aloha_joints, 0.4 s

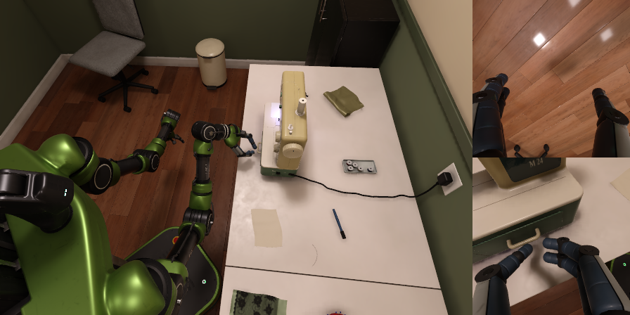R joints -43 41 95 -43 -93 160, 615 43 799, 32 -61 -73, -90 -45 -2, 16, tips 0 -38 145, 12 -3 138, -12 -6 136. L joints 41 33 51 -27 -113 -45, 442 593 405, 0 0 -100, -100 0 0, 126, tips 0 75 145, 12 -74 147, -12 -74 147. Torso joints 260. Camera 239 -391 1690, 30 44 -85, 78 -63 -4
[0.711, 0.567, 0.892, -0.474, -1.980, -0.784, 1.00, 0.000, 0.075, 0.145, 0.012, -0.074, 0.147, -0.012, -0.074, 0.147, -0.743, 0.714, 1.652, -0.758, -1.620, 2.797, 0.13, 0.000, -0.038, 0.145, 0.012, -0.003, 0.138, -0.012, -0.006, 0.136, 0.260]

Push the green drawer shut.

[0.712, 0.569, 0.888, -0.474, -1.978, -0.784, 1.00, 0.000, 0.075, 0.145, 0.012, -0.074, 0.147, -0.012, -0.074, 0.147, -0.795, 0.757, 1.659, -0.801, -1.682, 2.798, 0.14, 0.000, -0.039, 0.146, 0.012, -0.004, 0.138, -0.012, -0.006, 0.136, 0.260]
